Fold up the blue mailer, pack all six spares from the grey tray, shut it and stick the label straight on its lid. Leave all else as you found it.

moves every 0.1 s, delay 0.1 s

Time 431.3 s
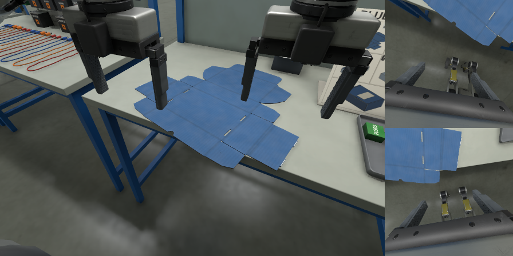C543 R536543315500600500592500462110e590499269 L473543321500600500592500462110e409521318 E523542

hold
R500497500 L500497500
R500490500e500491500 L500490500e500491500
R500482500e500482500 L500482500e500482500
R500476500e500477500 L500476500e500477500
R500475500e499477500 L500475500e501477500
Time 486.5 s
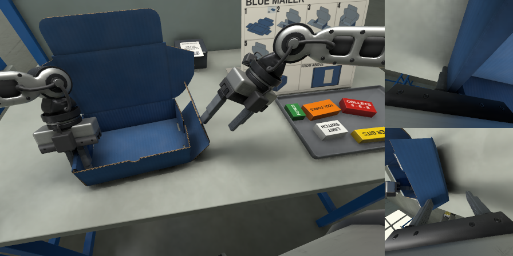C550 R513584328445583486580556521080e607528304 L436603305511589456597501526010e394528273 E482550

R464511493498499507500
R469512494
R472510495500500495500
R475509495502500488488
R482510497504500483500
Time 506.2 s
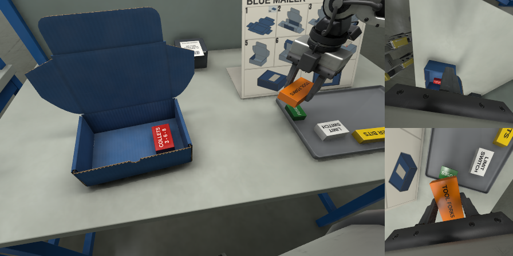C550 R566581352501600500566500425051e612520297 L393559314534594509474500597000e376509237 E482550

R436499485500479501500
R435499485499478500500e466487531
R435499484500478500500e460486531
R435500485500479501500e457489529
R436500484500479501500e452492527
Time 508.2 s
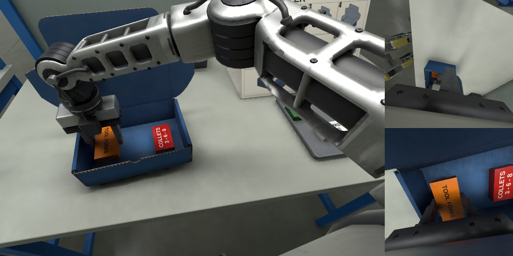C550 R446599323500600499596500527051e516526319 L393560314533594509474500597000e376509236 E482550

R501512501
R501505501
hold
hold
R500500500500500500515
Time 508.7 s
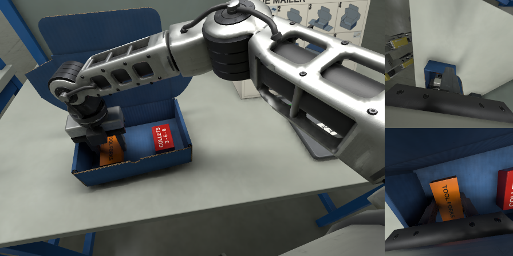C550 R446606323500600500596500527051e515530319 L393560314534594509474500597000e376509237 E482550

R500500500500500500512
hold
hold
R500493500
R500479500
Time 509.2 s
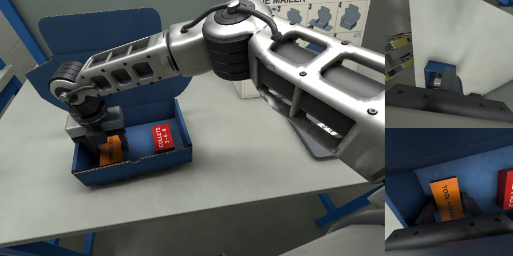C550 R446606323500600500596500527063e515530319 L393560314534594509474500597000e376509237 E482550

R502463501
R507452501
R520453501500501500500
R539465502
R555480504499506500500e555479515
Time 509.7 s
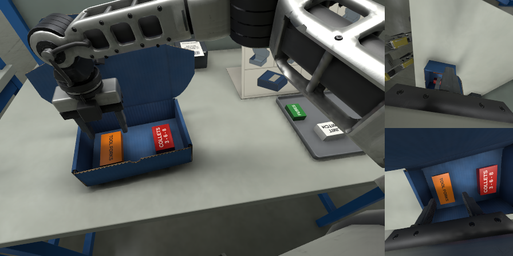C550 R452585324499600500597500526063e521518321 L393560314534594509474500597000e376509237 E482550

R563492505499513500500e560484512
R565500504500518499500e561489507
R566502504500520499500e562493502
R566502504499520499479e563495497
R566502504499520499500
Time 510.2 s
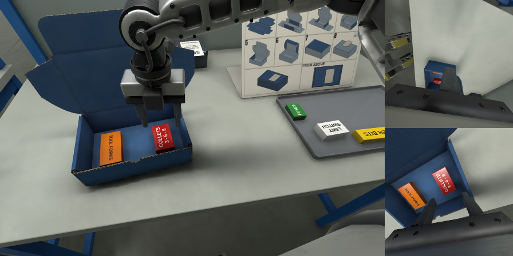C550 R485581326499600501600501500063e553510326 L393559314534594509474500597000e376509237 E482550

R566502504499520499500
R566503504499520499500
R566503504500520499500
R566502504500520500500e561508467
R566502504500520500500e556511462
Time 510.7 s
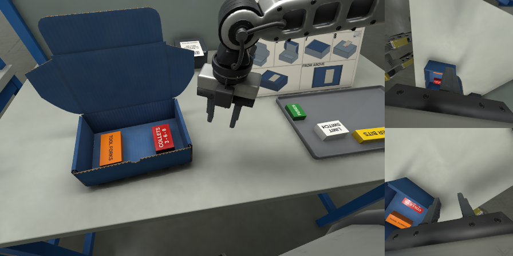C550 R520582328499600500593501464042e587512317 L393560314534594509474500597000e376509237 E482550

R565502504499520499500e553516458
R565502504499520499500e546519455
R566502505500520499500
R566502504500520499500
R566502505500519499500
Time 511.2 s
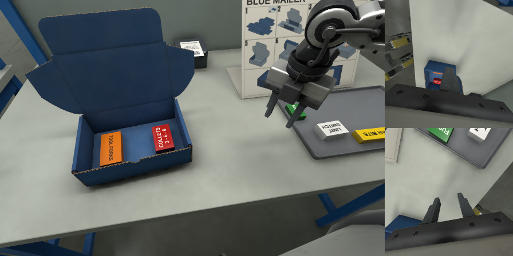C550 R554583331499600500574501433042e614521294 L393560314534594509474500597000e376509237 E482550

R566502505499519499500
R567502505499520499500
R567502504500520499500e510519463
R566502504500520499500e506518470
R566502504500520499500e503514478
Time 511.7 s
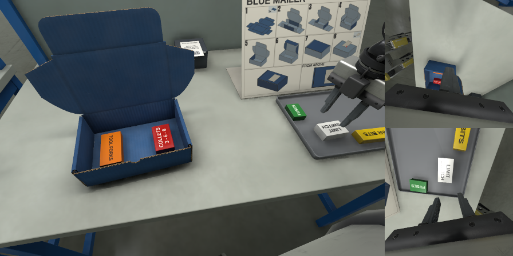C550 R589583333499600501546501411042e624532271 L393560314534594509474500597000e376509237 E482550

R566502505500520499500e502509483
R565503504499519499500e501505490
R560505504499516499500e500503497
R549511503500511499500
R534518502500506499500
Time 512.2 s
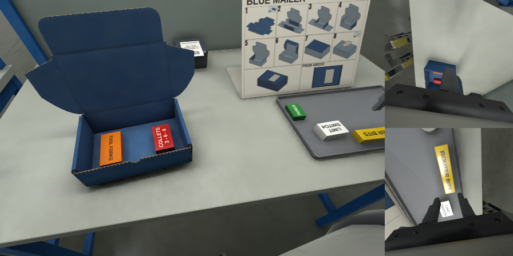C550 R621585335499600500515500401042e625537263 L393559314534594509474500597000e376510237 E482550

R519518501
R508509501
hold
hold
hold
R500512501500499500504
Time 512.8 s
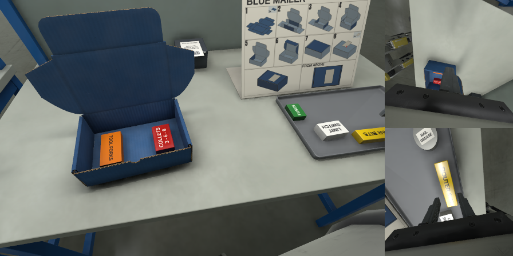C550 R628590335500600500512500401042e625537263 L393560314534594509474500597000e376509237 E482550

R500524501500498500500
R500529501
R500527500500500500497
R500522500
R500515499e500502501
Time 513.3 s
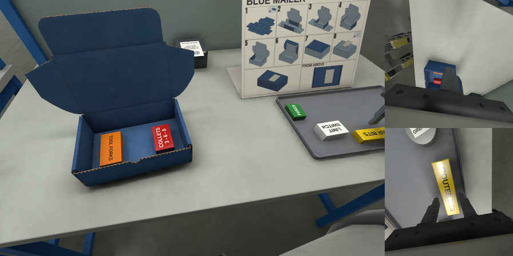C550 R628601336500600500513500401046e625536265 L393560314534594509474500597000e376509237 E482550

R500508500e499505499
Re500502500
hold
R500500499500500500460
R500499500501500500460
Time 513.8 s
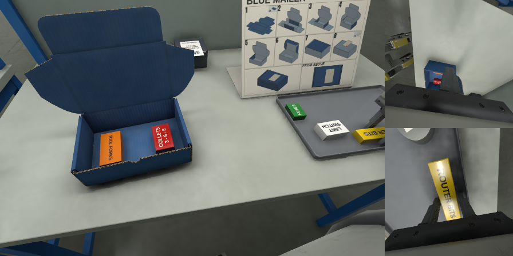C550 R628605336500600500513500401043e625536265 L393559314534594509474500597000e376509237 E482550

R500500500500500500490
R499500500500500500490
R499498500500500500490
R500492500
R500484500
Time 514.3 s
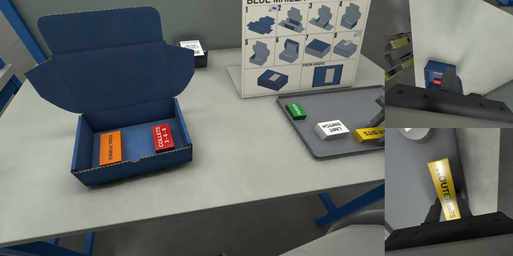C550 R628605336500600500513500401036e625536265 L393559314534594509474500597000e376509237 E482550

R500474500
R500470500
R500479500
hold
hold
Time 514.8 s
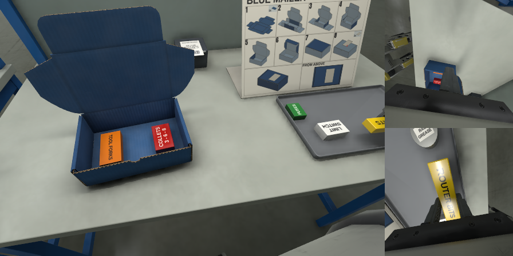C550 R628593336500600500513501401036e625536263 L393559314534594509474500597000e376509237 E482550

hold
R490489500500496499500
R478478499500491499500e499504499
R465473498500486500500
R454475497500481501500
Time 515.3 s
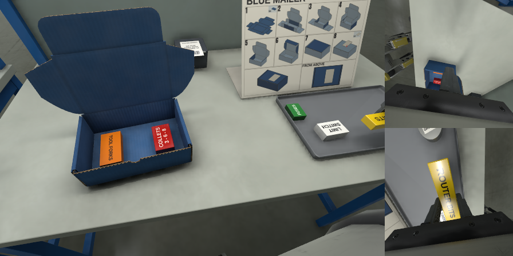C550 R622588335500600501522500402036e625537263 L393560314534594509474500597000e376510237 E482550

R445482496499479500500
R439489496500478500500
R436495496500478500500e498493517
R436498496499478501500e496491524
R436499496499478501500
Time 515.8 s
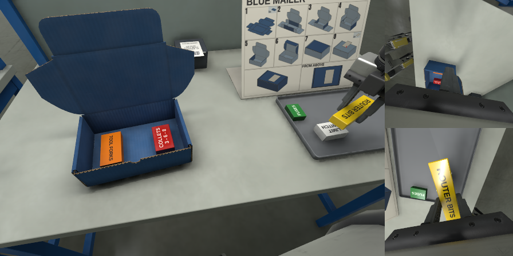C550 R591581333501600501557500418036e624534268 L393560314533594509474500597000e376509237 E482550

R435500496500478501500
R435500495500478501500
R435499496500478501500
R435499496500478501500
R435500496500478501500e465474549
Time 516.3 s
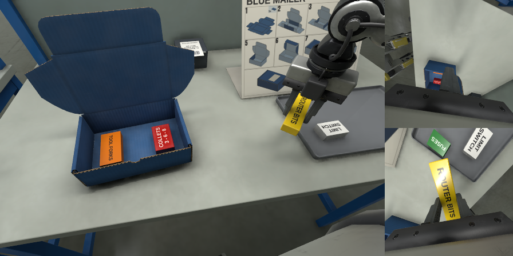C550 R557581331501600500585500448036e618524287 L393559314533594509474500597000e376509237 E482550

R435500496500478501500e459474548
R435499496500479501500e454478545
R435499496500479501500e447483542
R435499497500478501500e444486537
R435499497500478501500
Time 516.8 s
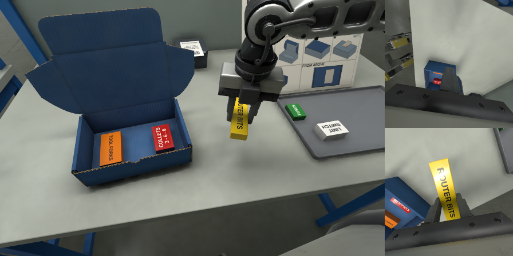C550 R523581328501600500599499485036e595512312 L393560314533594509474500597000e376509237 E482550

R434500496500478501500
R434499496500478501500
R434499497500479501500e436498515
R435499497500486501500
R435502496500494501500
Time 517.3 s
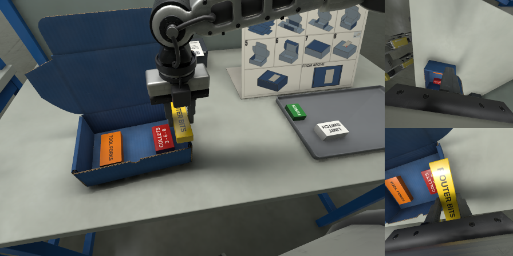C550 R489581326500600500597500524036e563510325 L393560314533594509474500597000e376509237 E482550

R439513496
R447525497
R466538499
R483545501
R495542501
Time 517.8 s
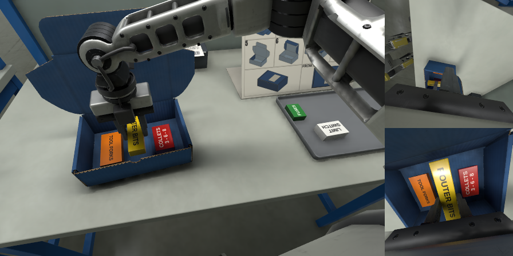C550 R465593324501600500596500527036e535517325 L393560314534594509474500597000e376509237 E482550

R499532501e492514499
R500520500e494507499
R500511501e498506500
R500506500
hold
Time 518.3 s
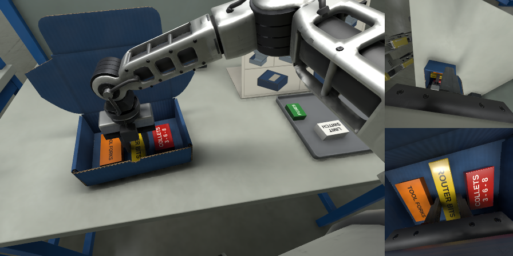C550 R463605325499600501596500526036e531524325 L393559314534594509474500597000e376510237 E482550

hold
hold
R500503500499500499515
R500503500499500499512
hold
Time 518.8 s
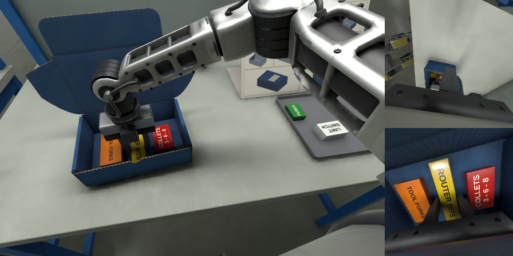C550 R463606325500600501596500526051e531525325 L393560314534594509474500597000e376510237 E482550

hold
R501497500
R501486500
R500472500
R503458501
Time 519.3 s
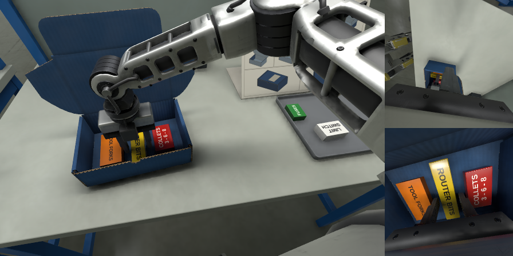C550 R464602325500600500597500526048e531524325 L393560314534594509474500597000e376510237 E482550

R509452501
R527458503500506500500
R545471505499513500500
R557485507499518500500e556485501
R561496507500521500522e559490497
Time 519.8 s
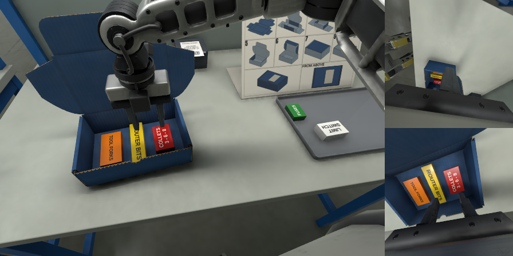C550 R477582326500600500599500514048e545512326 L393560314534594509474500597000e376510237 E482550

R563501507500523500500e560494492
R564502507499523499500
R563502507499523499500
R563503506500524499500
R563502507500524500500
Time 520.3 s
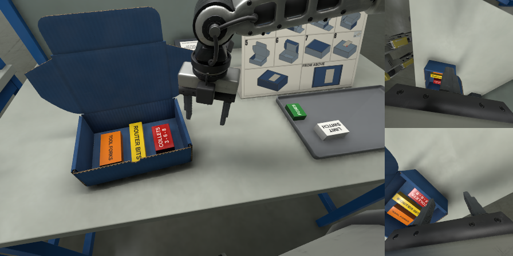C550 R511582330499600500596501473070e577509321 L393559314534594509474500597000e376509237 E482550

R563502507500523500500
R563502507500522499500e551512464
R563502506499523499500e545513461
R562501507500523499500e539517460
R563501507500523499500e535522458
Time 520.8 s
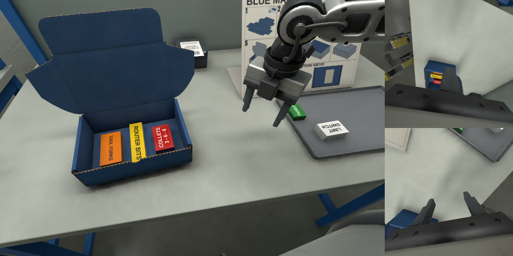C550 R544583334499600500576501435070e606516303 L393560314534594509474500597000e376509237 E482550

R563501508500523499500e529522458
R563502508500523499500e523521460
R563502508500523499500
R563502507500523499500
R559504507500522499500
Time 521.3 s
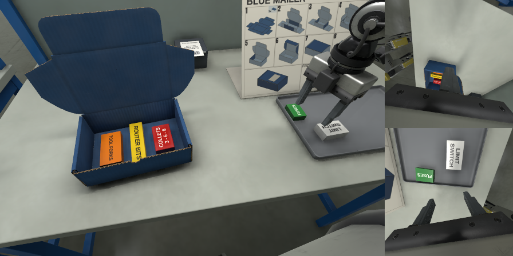C550 R577583337499600500543501409070e621527281 L393560314534594509474500597000e376509237 E482550

R553508506500520499500
R538514505500513499500
R524519503
R511514502
hold
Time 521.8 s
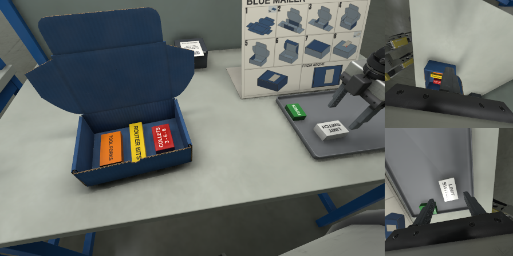C550 R598590339500600500520500402070e624532272 L393560314534594509474500597000e376509237 E482550

R500500501500500500500
hold
hold
R500511499
R500523499500499500500
R500528500
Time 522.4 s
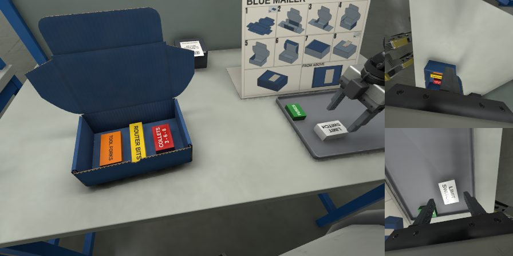C550 R598593339500600500520500402070e624532272 L393560314534594509474500597000e376509237 E482550

R500527500
R500522500
R500516500
R500508500
hold
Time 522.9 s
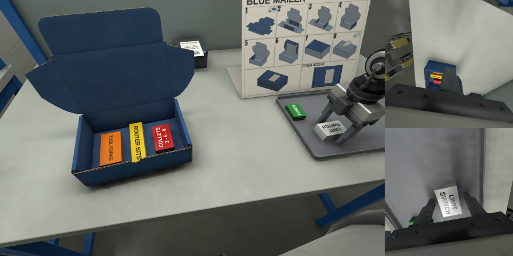C550 R598605339500600500521500402070e623531274 L393560314534594509474500597000e376509237 E482550

hold
R500500500500500500460
R500500500500500500460
R500500500500500500460
R500500500500500500490
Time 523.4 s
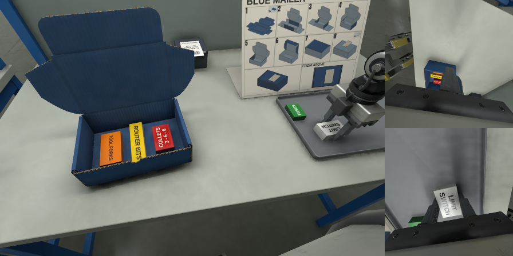C550 R598605340500600500521500402044e623531274 L393560314534594509474500597000e376509237 E482550

R500496500500500500490
R500488500500500500490
R499479500
R499471500
R500474500
R500486500
